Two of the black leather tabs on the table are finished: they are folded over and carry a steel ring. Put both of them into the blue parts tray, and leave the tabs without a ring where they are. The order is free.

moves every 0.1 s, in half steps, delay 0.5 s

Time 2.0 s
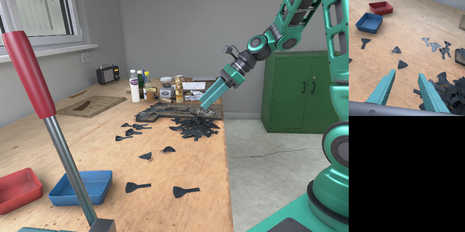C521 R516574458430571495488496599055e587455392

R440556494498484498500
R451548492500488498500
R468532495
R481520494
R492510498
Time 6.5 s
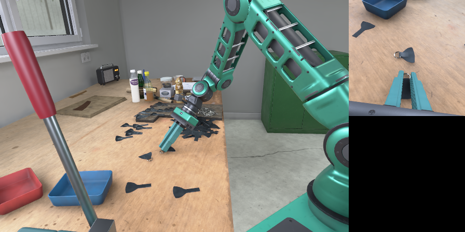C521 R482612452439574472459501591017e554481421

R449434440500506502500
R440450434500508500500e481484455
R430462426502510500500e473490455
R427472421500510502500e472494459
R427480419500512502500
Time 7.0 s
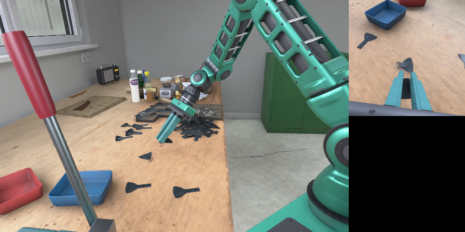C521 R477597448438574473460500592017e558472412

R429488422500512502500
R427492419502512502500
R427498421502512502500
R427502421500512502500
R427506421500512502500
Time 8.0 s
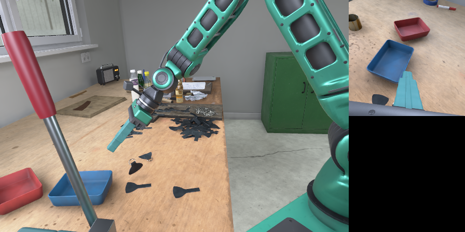C521 R440589409433572485478501598000e551464385

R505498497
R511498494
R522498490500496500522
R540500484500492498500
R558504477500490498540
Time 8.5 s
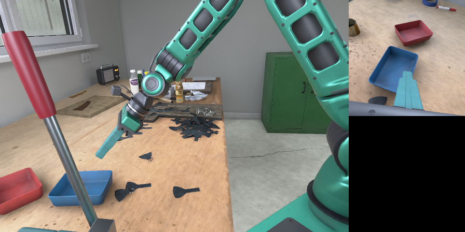C521 R436589404432572487481500598000e550464382

R576508471500484498540
R582514470500480498540
R580520470501480496520
R567524473501484496500
R550526478500490498500
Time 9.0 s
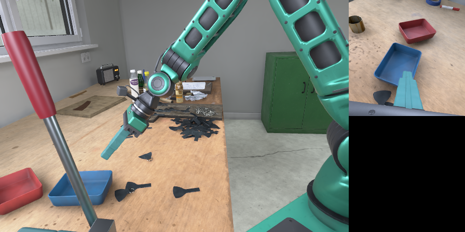C521 R445590401433573484476500597003e554462382

R530528484500494498500
R514522491
R503512495
R501504496500498500500
hold
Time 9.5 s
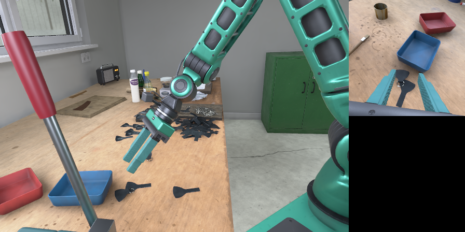C521 R463595395438574475462499593054e559460383

hold
hold
hold
hold
R498498498
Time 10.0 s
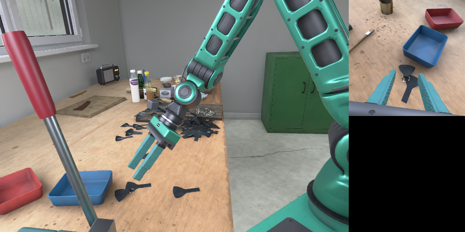C521 R464599394439575474460499592054e557461385

hold
hold
hold
R495506497500500500496
R485516493500498500488
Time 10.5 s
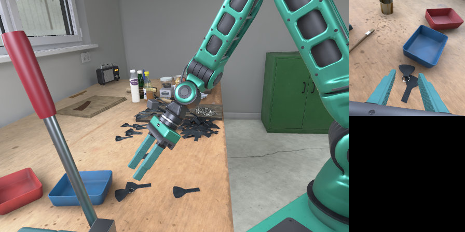C521 R464599394439575474460499592054e557461385

R478528489
R474532486500496500500
R478534487
R484530490500498500500
R489524494e454536523
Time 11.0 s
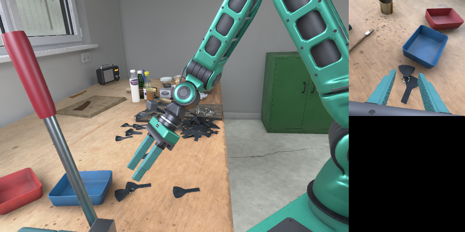C521 R462601393439575474460500592054e555463386

R495520497e459532522
R498514498
R500508498500500500500
hold
hold
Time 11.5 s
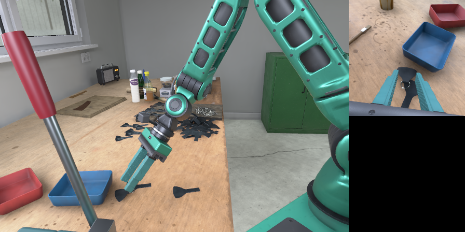C521 R457609391440575472458500591042e546468389

R500498498500500500460
R500498498500500500460
R500498498500500500460
R500498498500500500479
hold
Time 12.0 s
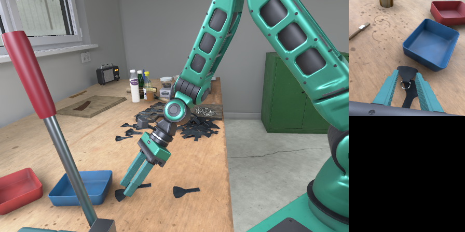C521 R457612391440575472458500591042e544470389

hold
hold
hold
hold
hold
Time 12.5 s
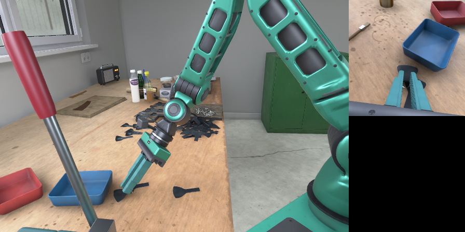C521 R457612391440575472458500591016e544470389

R502490498
R500480498
R500464500
R496448499
R488428499500502502500
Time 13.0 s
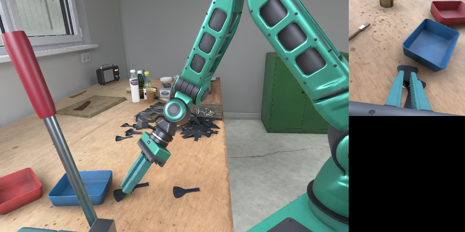C521 R457612391440575471458500591016e544470389

R474420499499504504500
R457424501499504504500
R440440502499504504500
R425464505499504504500
R417484505499506504500
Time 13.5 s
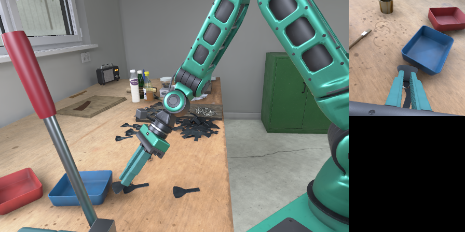C521 R456601391439574472458500591016e551465386

R418506503
R432518504499504504500e430548524
R448526503
R461524500
R477518501500502502500
